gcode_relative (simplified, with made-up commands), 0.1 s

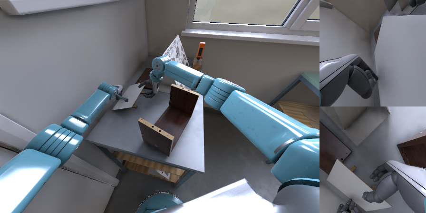R 687 -64 879, 45 75 -49, -25 -42 -87, 44, tips 15 17 124, 21 77 125, 5 76 125. L 754 92 799, 24 15 -96, -94 30 -19, 0, tips 21 -44 80, 17 -47 124, 6 -44 74. Base. Head -16 48. Camera 171 -21 1293, 65 -18 -74, -27 -96 0

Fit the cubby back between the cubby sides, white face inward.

T1 G91 G1 X2.6 Y4.0 Z-5.2 A0.6 B-0.2 C0.0 S44.1
